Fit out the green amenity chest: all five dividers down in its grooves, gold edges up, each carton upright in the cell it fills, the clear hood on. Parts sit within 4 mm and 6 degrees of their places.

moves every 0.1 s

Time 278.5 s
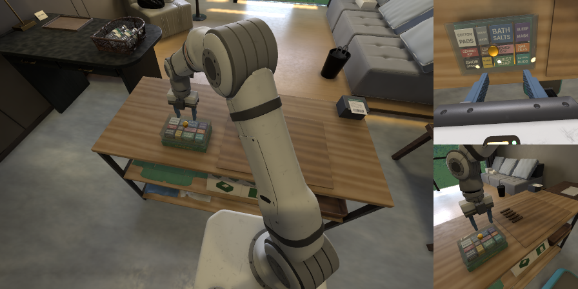C555 R467647390500600499598500479060e509541321

R500500500
hold
hold
hold
hold
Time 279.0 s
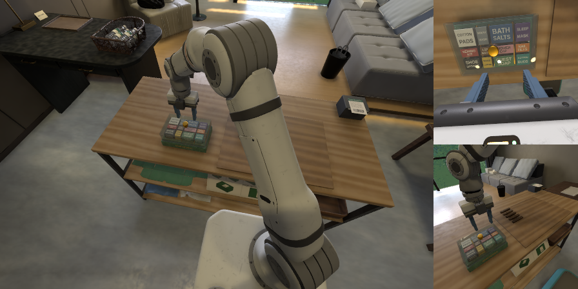C555 R467647390500600499598499479060e509541321

hold
hold
hold
hold
hold
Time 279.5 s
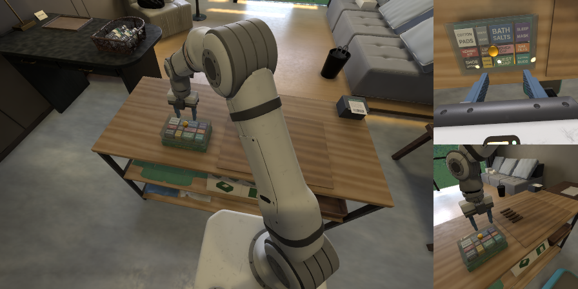C555 R467647390500600499598499479060e509541321

done
